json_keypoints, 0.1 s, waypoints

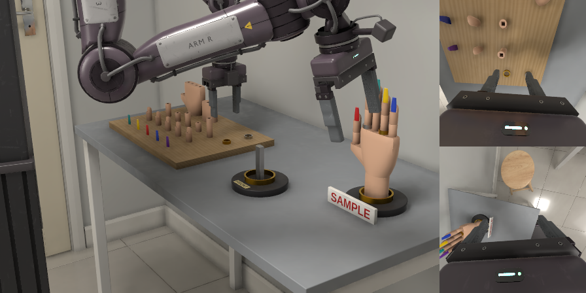R 449 -366 1025, 23 -8 -97, -85 -51 -16, 110. L 452 327 848, 0 0 -100, 97 23 0, 58. Base. Camera -64 -1261 1346, 28 90 -34, 95 -31 -2
{"right": {"points": [421.3, -356.2, 1141.1, 504.1, -332.8, 1035.1, 394.0, -398.9, 1014.4]}, "left": {"points": [452.1, 327.3, 968.4, 489.8, 335.5, 848.3, 414.0, 318.0, 848.5]}, "base": [0.0, 0.0, 0.000]}

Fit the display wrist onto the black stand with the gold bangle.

{"right": {"points": [421.3, -357.2, 1140.9, 504.2, -333.5, 1035.1, 394.2, -399.5, 1013.9]}, "left": {"points": [457.1, 402.3, 972.8, 495.0, 410.3, 852.8, 419.0, 393.8, 852.9]}, "base": [-0.8, -0.2, 0.000]}
